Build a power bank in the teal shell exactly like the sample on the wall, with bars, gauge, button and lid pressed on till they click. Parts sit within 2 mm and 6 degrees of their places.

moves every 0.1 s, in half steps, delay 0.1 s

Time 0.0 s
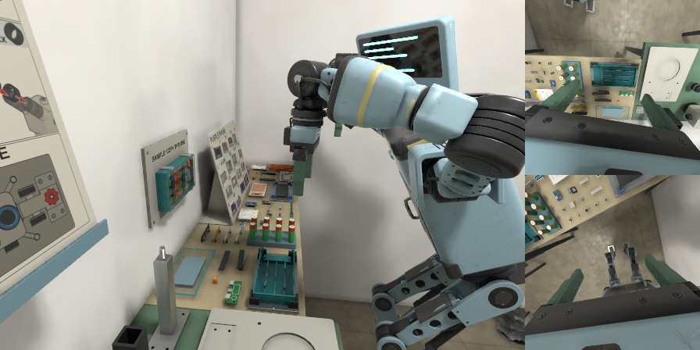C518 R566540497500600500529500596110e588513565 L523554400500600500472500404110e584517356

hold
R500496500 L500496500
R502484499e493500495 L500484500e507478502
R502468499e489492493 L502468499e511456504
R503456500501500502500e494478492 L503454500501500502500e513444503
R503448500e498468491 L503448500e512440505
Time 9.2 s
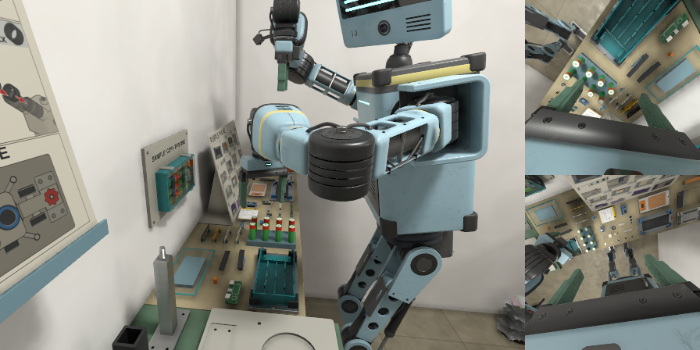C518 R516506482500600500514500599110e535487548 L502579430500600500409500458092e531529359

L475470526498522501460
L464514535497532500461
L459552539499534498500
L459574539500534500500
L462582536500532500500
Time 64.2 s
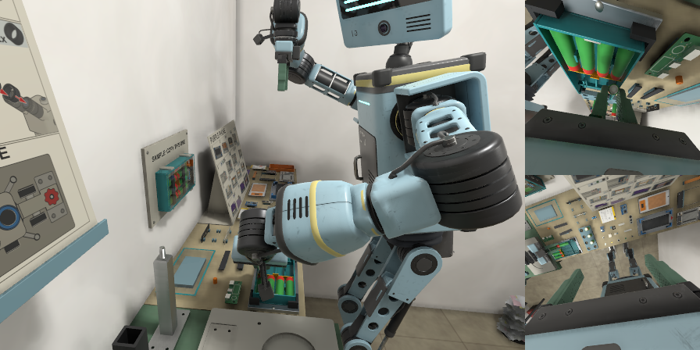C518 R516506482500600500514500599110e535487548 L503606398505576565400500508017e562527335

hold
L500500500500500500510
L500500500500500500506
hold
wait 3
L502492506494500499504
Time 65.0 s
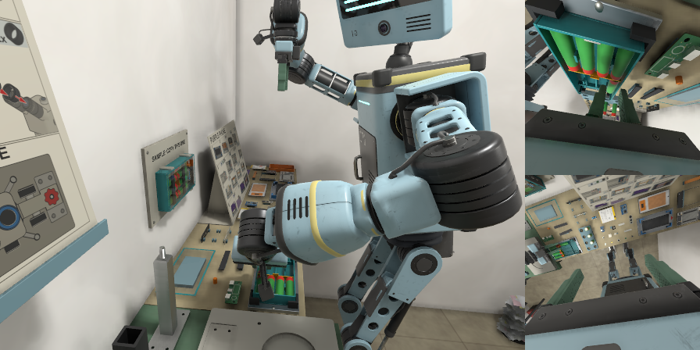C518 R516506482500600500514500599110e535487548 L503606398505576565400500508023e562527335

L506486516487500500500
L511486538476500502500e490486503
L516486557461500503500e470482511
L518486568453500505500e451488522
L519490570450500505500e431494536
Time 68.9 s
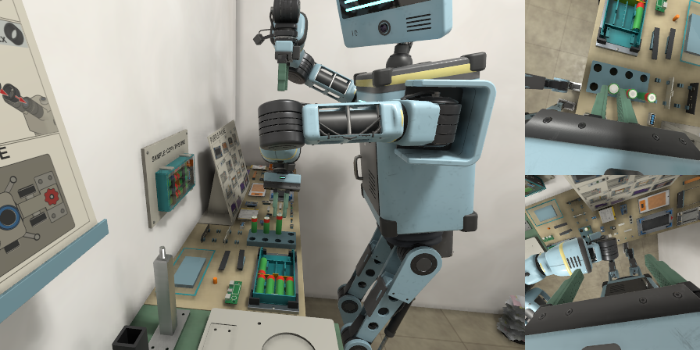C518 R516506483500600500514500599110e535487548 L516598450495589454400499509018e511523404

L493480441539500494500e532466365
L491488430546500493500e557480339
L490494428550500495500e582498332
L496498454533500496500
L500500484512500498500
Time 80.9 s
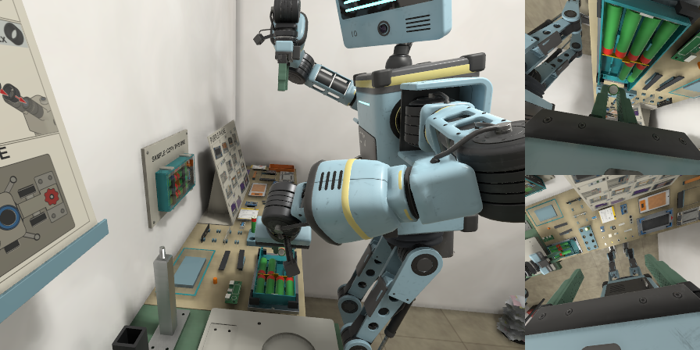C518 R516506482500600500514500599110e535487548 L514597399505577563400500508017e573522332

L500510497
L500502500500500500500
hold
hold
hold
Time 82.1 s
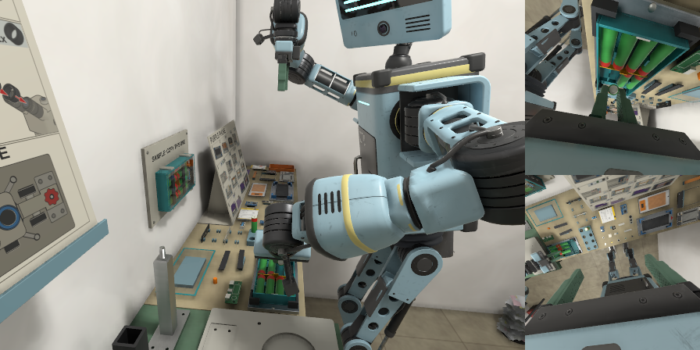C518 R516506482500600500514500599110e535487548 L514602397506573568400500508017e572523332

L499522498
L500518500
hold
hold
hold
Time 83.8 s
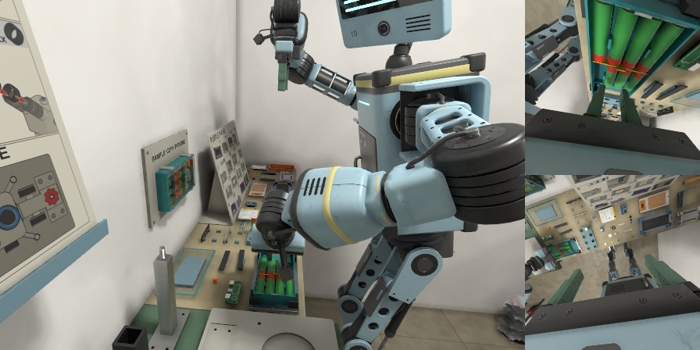C518 R516506482500600500514500599110e535487548 L511603407505586551400501508027e560523336

L476488574448500506500e389484560
L476488574447498508500e375484587
L474488573447498508500e374478609
L474486576447498508500e379474630
L476488574447500508500e392476651
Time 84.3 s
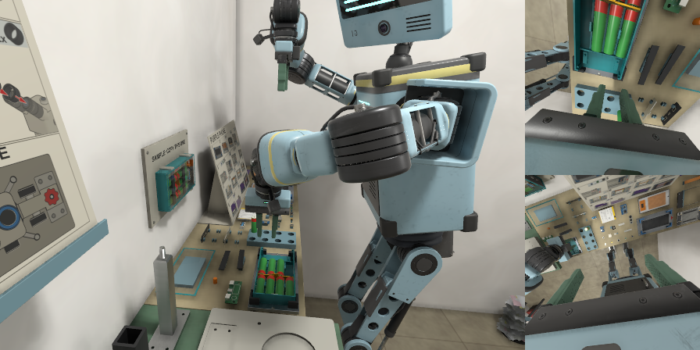C518 R516506482500600500514500599110e535487548 L505599426500600509400500509027e534519354

L476486574448500506500
L476486574448500506500
L478488570453500505500
L486496555464500504500
L492502535477500503500
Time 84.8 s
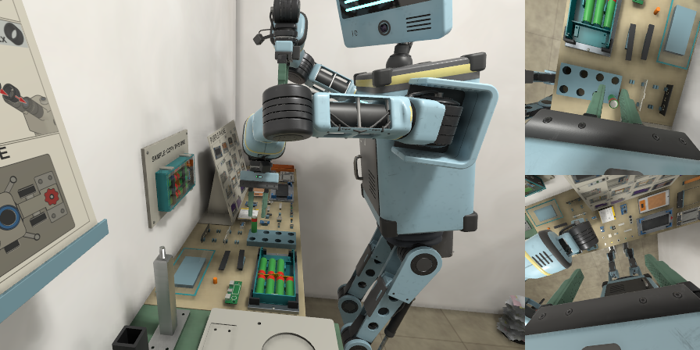C518 R516506483500600500514500599110e535487548 L498596448496591459400499509027e511516403

L496504514
L498502504
L500500500
hold
hold
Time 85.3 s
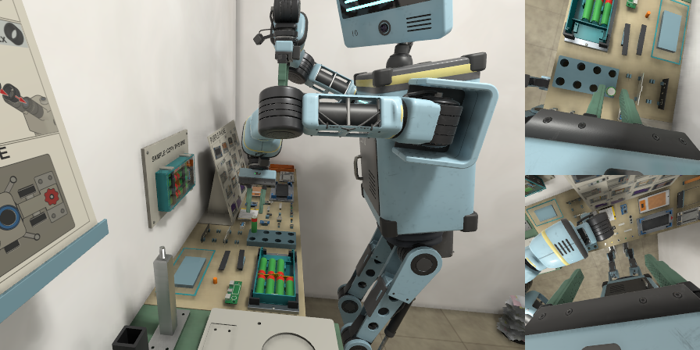C518 R516506482500600500514500599110e535487548 L497596451495588452400499509027e510516407

hold
hold
L500512503499500498500
L502524506
L502530506499500498500
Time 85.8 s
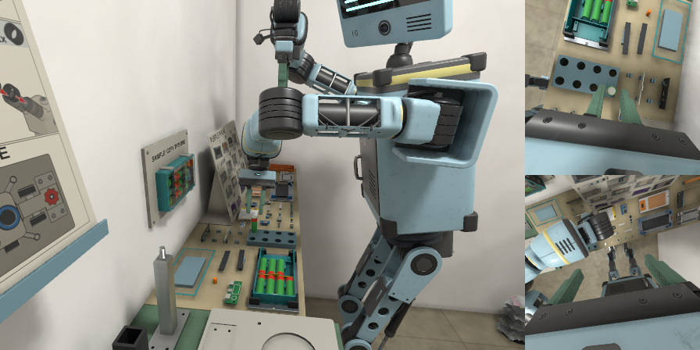C518 R516506482500600500514500599110e535487548 L497599452495588452400500509027e510518409

L500526503
L500516500
hold
hold
L500500500500500500473
hold
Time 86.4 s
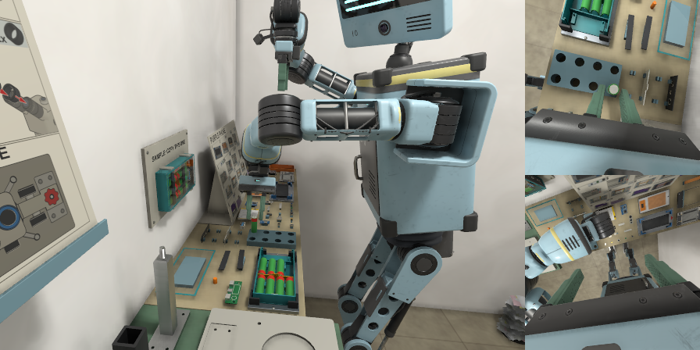C518 R516506482500600500514500599110e535487548 L497602452496587452400500509027e510521410

hold
hold
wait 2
L500484500e499482498
L502468496503500500500
L509464480514500499500
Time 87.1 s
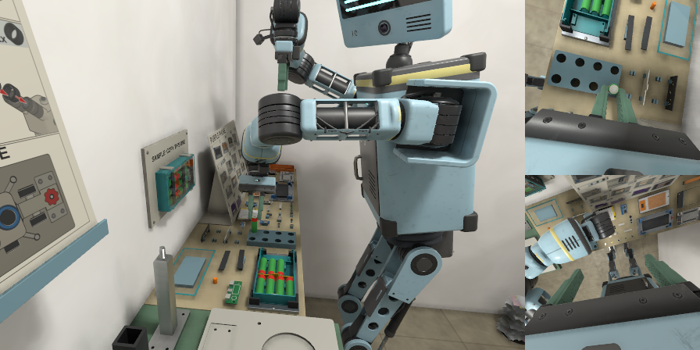C518 R516506482500600500514500599110e535487548 L497601452496587452400500509017e510519410

L517470458526500497500
L525482436537500495500e527474366
L530490426546500493500e550482340
L535494422550500492500e574500328
L536494424552500494500
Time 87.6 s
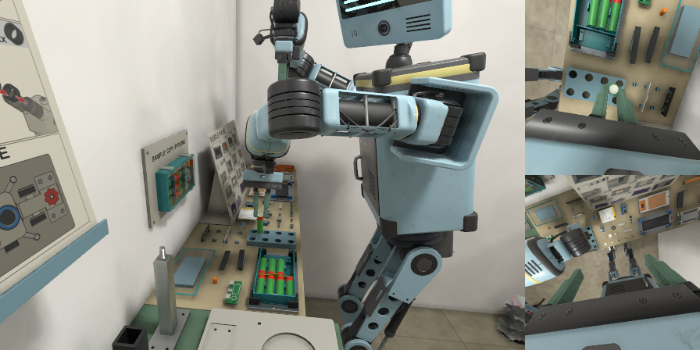C518 R516506482500600500514500599110e535487548 L502594439498597478400500509017e517513381

L534496425552500494500
L533496424552500494500
L533500421552502494500
L535502420553502492500
L534506418553500492500
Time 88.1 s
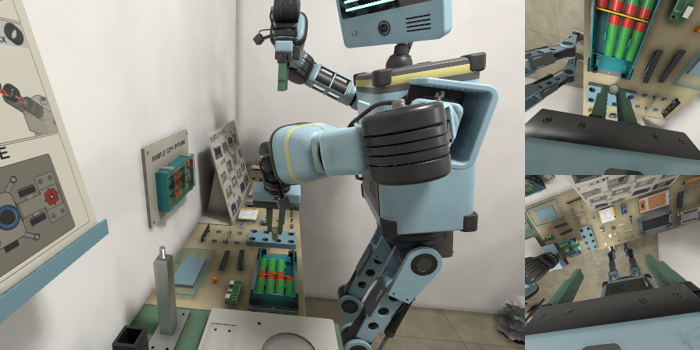C518 R516506482500600500514500599110e535487548 L513593415503595532400500510017e559520336

L532512419552500494500
L525520433543500496500
L514526457527500498500
L506524482513500500500
L502512493
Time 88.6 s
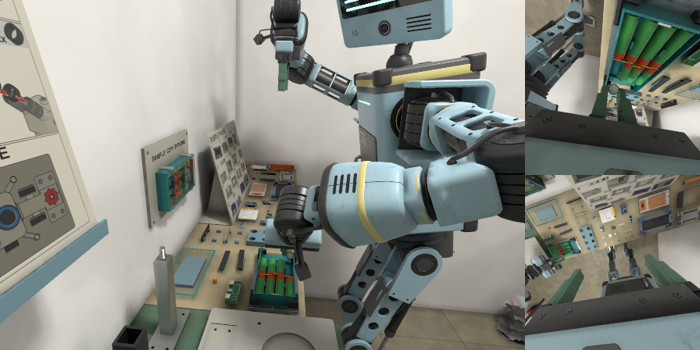C518 R516506482500600500514500599110e535487548 L520598398505576564400500509017e578522330

hold
hold
hold
hold
hold
hold
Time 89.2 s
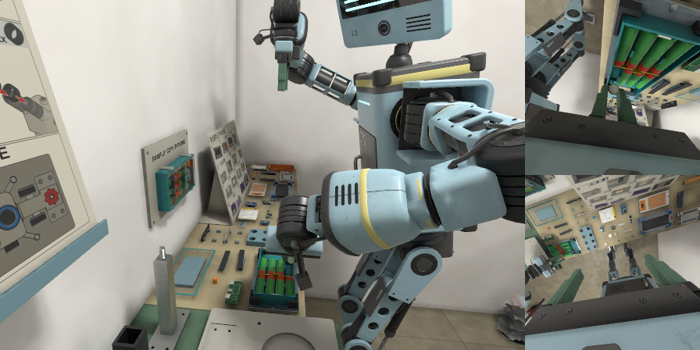C518 R516506482500600500514500599110e535487548 L520599397505576565400500509017e578522330

L499508498502500499500
L499516496503498497500
L499520496
L497522497
L499520498
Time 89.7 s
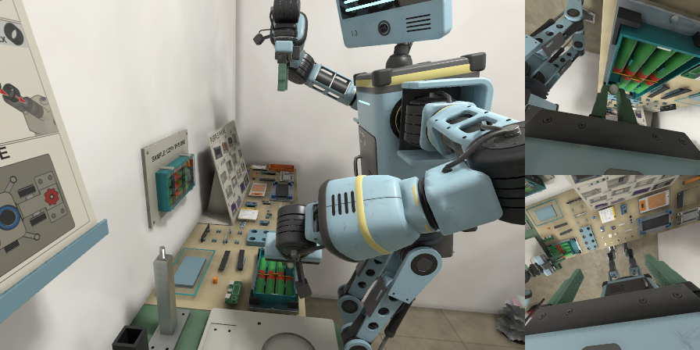C518 R516506482500600500514500599110e535487548 L520603397506575566400501508017e576522331

L500516500
hold
hold
L500500500
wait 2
L500500500502500499510
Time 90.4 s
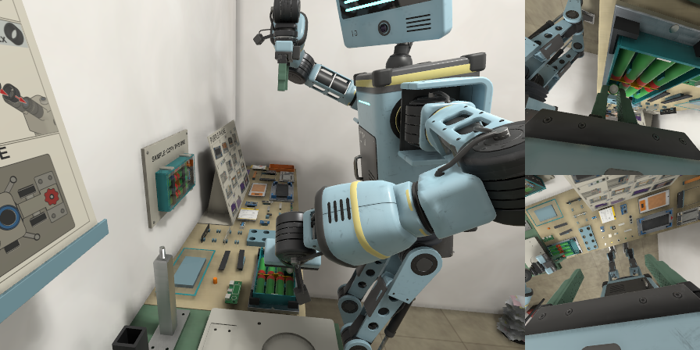C518 R516506482500600500514500599110e535487548 L519605397506575566400501508017e574523331

L500500500502500499506
L500500500500500500500
hold
hold
hold
L495490507497500500500
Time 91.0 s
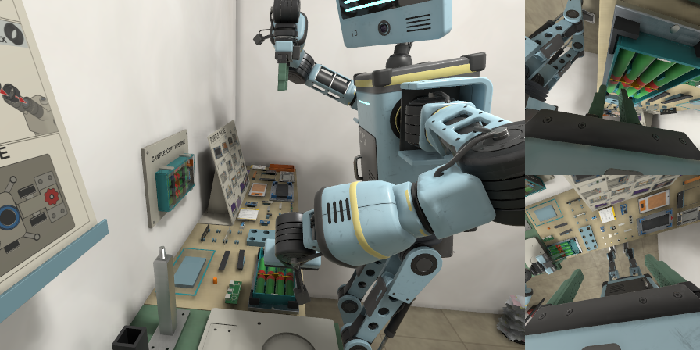C518 R516506482500600500514500599110e535487548 L519605397506575566400501508023e574523331

L487482516493500501500
L470484535484500503500
L453490557477500503500
L442496568471500503500e409494534
L439502571470500504500e394486548
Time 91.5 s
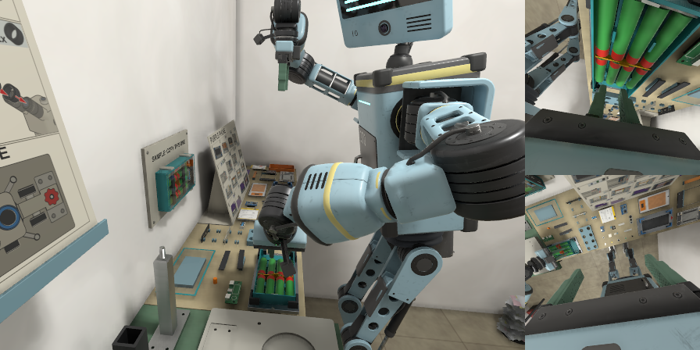C518 R516506482500600500514500599110e535487548 L510602408505585553400501508023e561523336

L438504569470500504500e391482559
L441506570471500503500
L442508568470500504500
L438506569470500504500
L439508568470500504500
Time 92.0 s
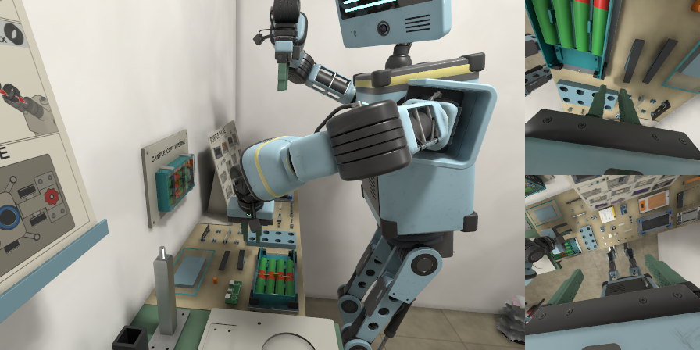C518 R516506482500600500514500599110e535487548 L494604426503595530400500508023e537519351

L441510570470500504500e419486613
L441510567471500503500e432488618
L446512563474500503500
L462514545480500504500
L478512526488500502500
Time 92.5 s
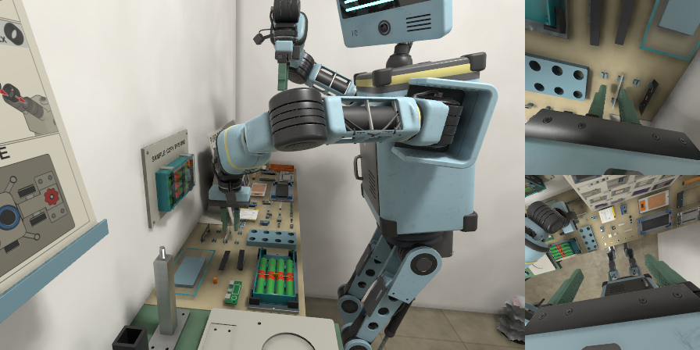C518 R516506483500600500514500599110e535487548 L478607445501600502400500509023e515517385

L490508510496500501500
hold
L500500500
hold
hold
hold
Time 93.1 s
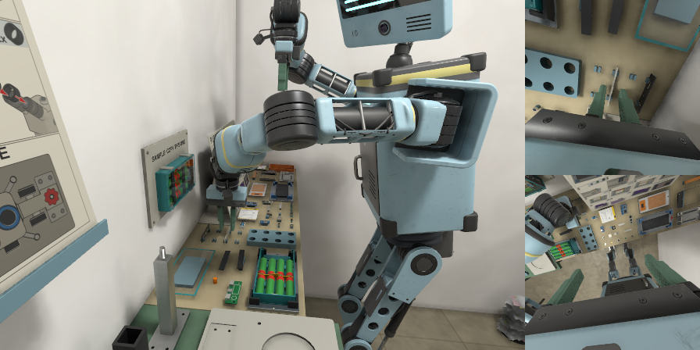C518 R516506482500600500514500599110e535487548 L476608446500600500400500509023e514518388

hold
L500506503
L501510504
L500514503
L500512500
L500508500
hold
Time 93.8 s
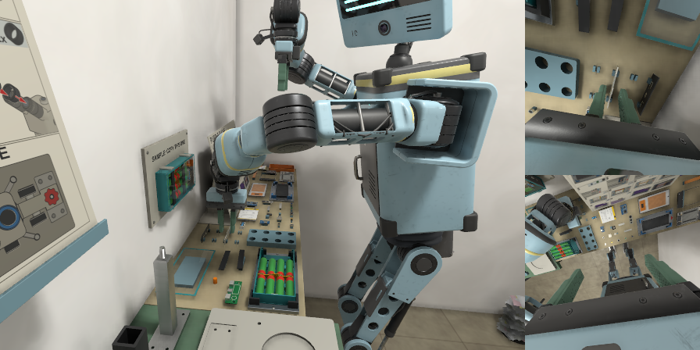C518 R516506482500600500514500599110e535487548 L476611447500600500400500509023e514520389

hold
L500500500500500500477
hold
hold
hold
hold
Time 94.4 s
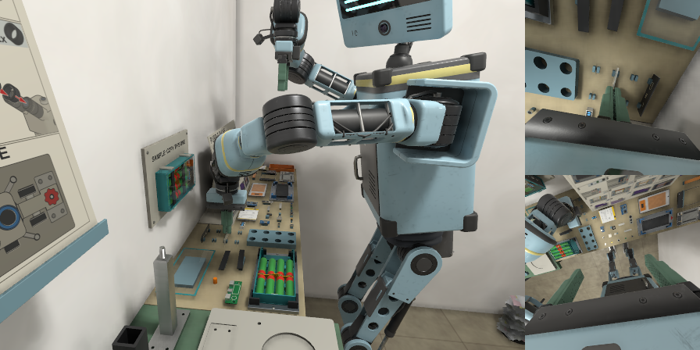C518 R516506482500600500514500599110e535487548 L476611447500600500400500509001e514520389

hold
L500488500
L503476497498502501500
L512474490498514501500
L523478478500528500500e510476471
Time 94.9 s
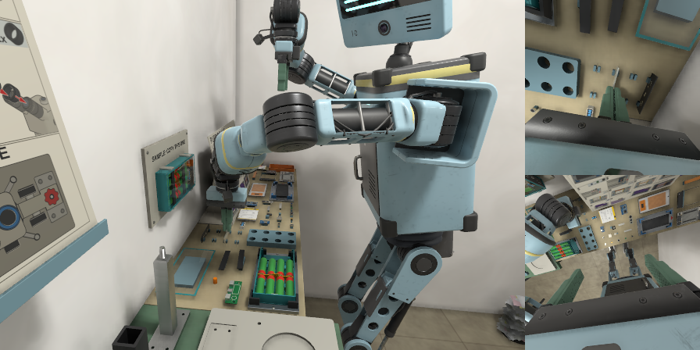C518 R516506482500600500514500599110e535487548 L477608446500600500401500511001e514518387

L538480461498546501500
L551482448497562503500
L557484443498572501500
L558484442498574501500e535480432
L561488442497574503500e539480434
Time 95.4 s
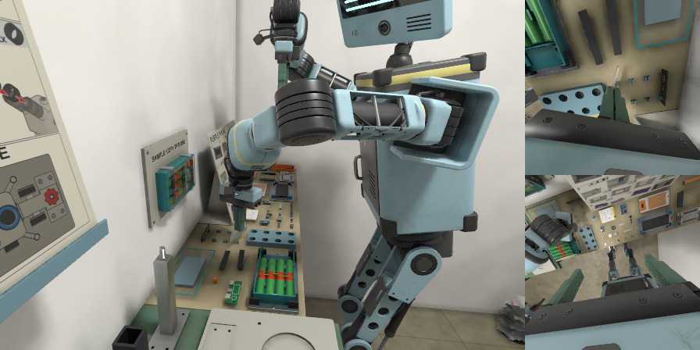C518 R516506482500600500514500599110e535487548 L489603434497600499420498560001e522511371

L561488442497576503500e545490432
L561488442497576503500e554510424
L559492443498574501500
L555494447498568501500e560516435
L547496453497562503500e559520443
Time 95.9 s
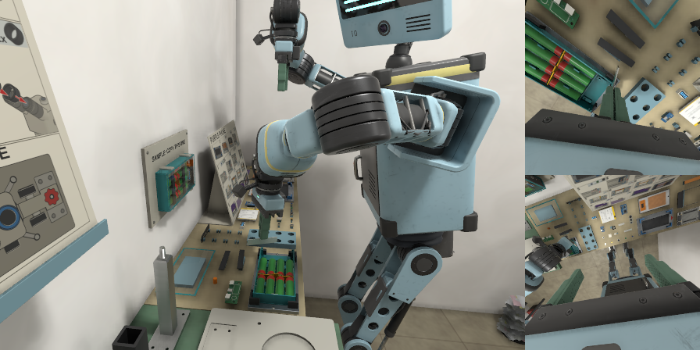C518 R516506482500600500514500599110e535487548 L505600420494600500473498596001e534512355

L535502466496544501500
L519504482498524501500
L509506492499512498500
L505504496
hold
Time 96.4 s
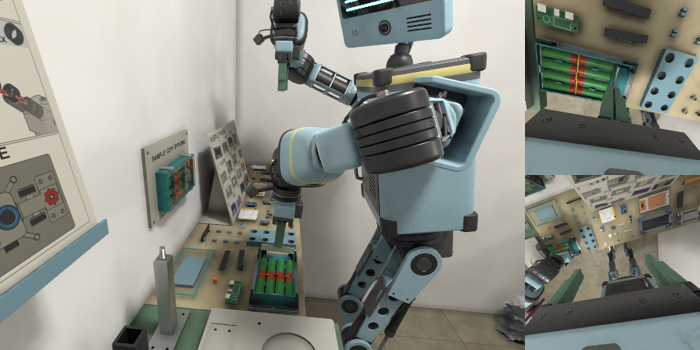C518 R516506482500600500514500599110e535487548 L513600412493600501509500600001e544515346

L500500500500500500500
hold
hold
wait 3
L497504500
L494510499502498499500
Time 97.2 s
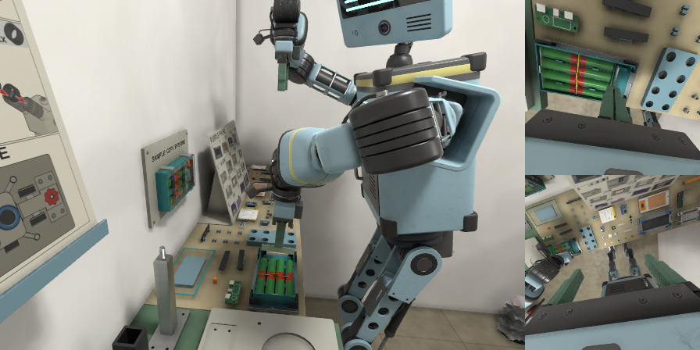C518 R516506482500600500514500599110e535487548 L513600412493600500509500600001e544515346

L496510498
L499506498
L503506500
L503506500497500500500
L501508502
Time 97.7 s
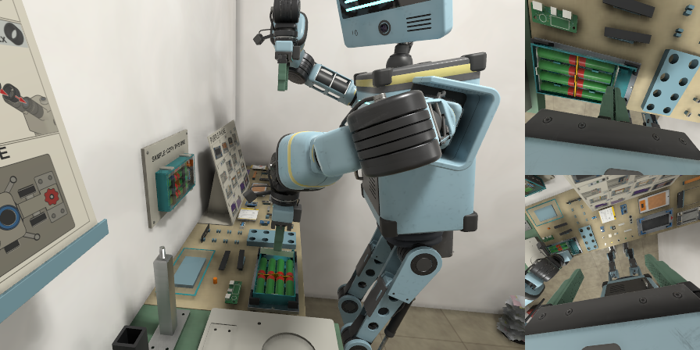C518 R516506482500600500514500599110e535487548 L513603412494600500508500600001e543516346

L500512500499500498500
L499514498501500492500
L497512497501500486500
L495508494
L495506491
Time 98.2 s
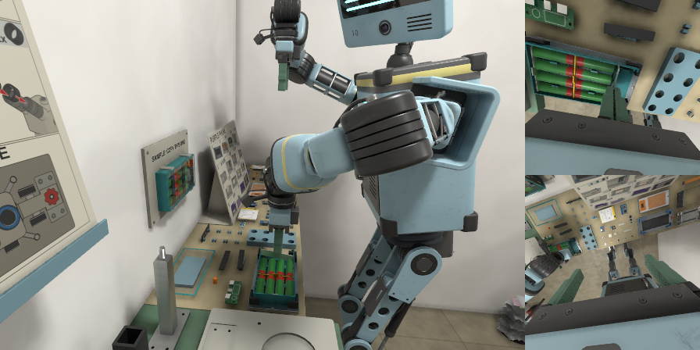C518 R516506483500600500514500599110e535487548 L513605411500600501508499600001e541516348

L498506491498500501500
L499508496497500503500
L500506497
hold
hold
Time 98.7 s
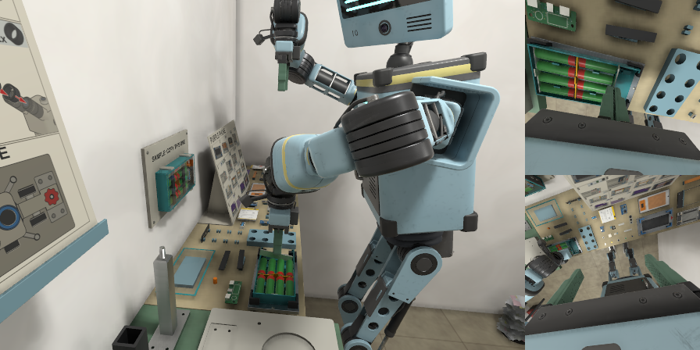C518 R516506483500600500514500599110e535487548 L512605411499600500509500600001e541517347

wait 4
L500510497
L502514496502500499500
hold
hold
L500508497
L500502497
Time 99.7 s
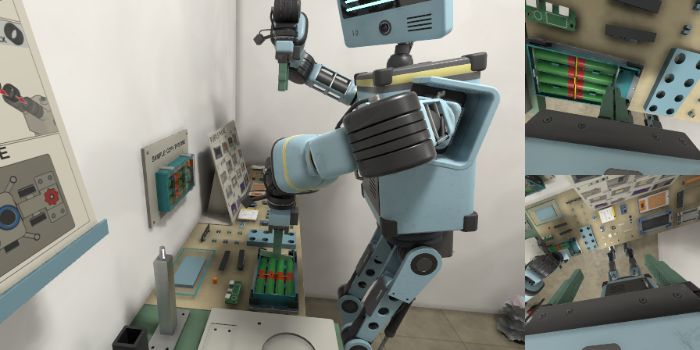C518 R516506483500600500514500599110e535487548 L512605411499600501509499600001e542517347

L502500499499498493500
L502498499499498486500
L502498499499498486500
L502500499497500490500
L502500499498500494500
